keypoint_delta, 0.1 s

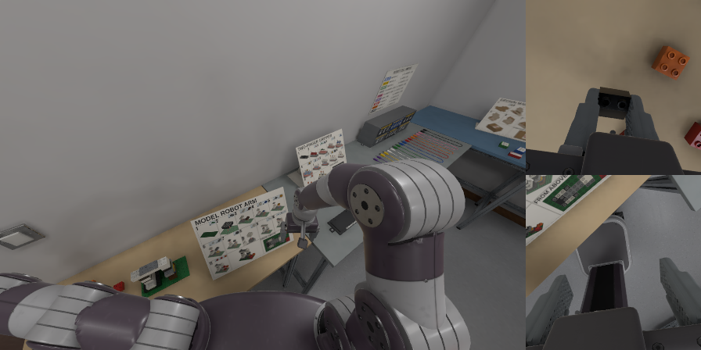R 126 604 304, 0 100 0, 100 0 1, 94. L -742 804 128, -14 98 13, 66 0 75, 30. Base. Camera 872, 0 69 72, 100 0 0

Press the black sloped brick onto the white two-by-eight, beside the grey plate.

R500500500499500500499500500 L513480505505500492509501517 B500500500
